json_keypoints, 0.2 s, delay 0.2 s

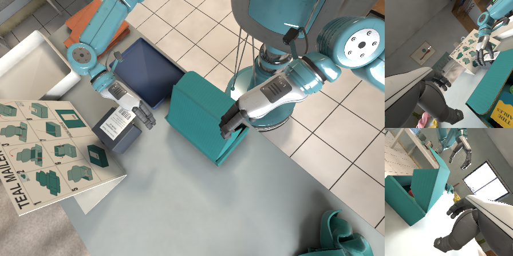R 612 -154 926, 14 28 -95, 3 96 28, 62, tips 15 8 124, 21 85 125, 4 86 125. L 501 110 1049, 35 -11 -93, -86 36 -36, 62, tips 15 -9 124, 21 -86 125, 4 -85 125. Base. Camera 633 161 1463, -14 -30 -94, -61 78 -15
{"right": {"points": [595.5, -187.4, 1040.4, 611.3, -193.4, 914.7, 613.6, -114.7, 938.1], "thumb": [15.4, 8.2, 124.2], "index": [20.9, 85.0, 125.1], "middle": [3.9, 85.8, 125.4]}, "left": {"points": [458.9, 123.1, 1160.9, 465.5, 124.2, 1034.3, 535.9, 94.8, 1064.2], "thumb": [14.5, -8.5, 124.2], "index": [21.1, -85.6, 125.2], "middle": [4.3, -85.3, 125.1]}, "base": [0.0, 0.0, 0.000]}

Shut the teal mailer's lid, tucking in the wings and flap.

{"right": {"points": [602.2, -105.9, 982.8, 616.8, -113.2, 857.0, 618.9, -34.2, 879.5], "thumb": [15.4, 8.4, 124.2], "index": [21.0, 84.8, 125.1], "middle": [3.8, 86.4, 125.3]}, "left": {"points": [458.1, 42.4, 1165.4, 461.2, 42.1, 1038.6, 533.9, 16.5, 1067.1], "thumb": [14.6, -8.5, 124.3], "index": [21.1, -85.8, 125.2], "middle": [4.4, -85.8, 125.1]}}
